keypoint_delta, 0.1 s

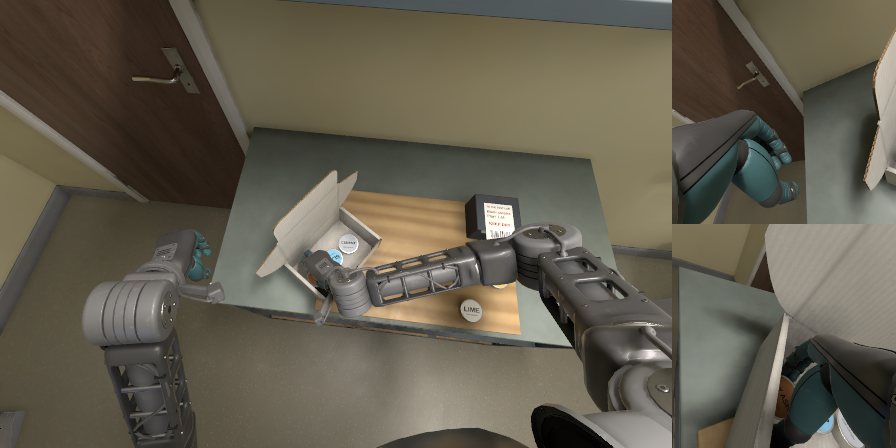R -46 780 160, 0 100 0, -61 0 79, 68, tips 15 5 124, 24 88 125, 6 88 125, -10 40 65. L -251 542 137, -1 100 1, 29 2 -96, 24, tips 15 -28 124, 21 -67 125, 4 -67 125, -12 -67 122. Base. Camera 815, 0 93 37, 100 0 0

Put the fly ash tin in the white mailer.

R500473500503500497497500504t500499501i500500500m500500500r500500500 L509503504483502506498497518t500500500i500500500m500500499r500500500 B500500500
